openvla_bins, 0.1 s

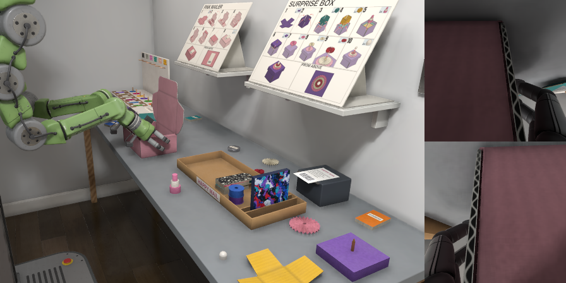R -192 12 1468, 63 51 58, -50 -31 81, 21, tips 18 -16 126, 18 21 128, -18 12 126, -18 -15 125. L -302 -40 1651, 60 52 61, -49 -36 79, 6, tips 18 11 126, 18 -11 125, -18 -9 126, -18 13 127. Base. Camera 533, 1 -94 -33

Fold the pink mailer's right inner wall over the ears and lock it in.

128 128 128 128 128 128 6 128 131 128 128 128 128 128 126 128 128 128 129 128 128 128 128 128 128 0 128 128 128 128 128 128 128 128 128 128 128 128 128 128 128
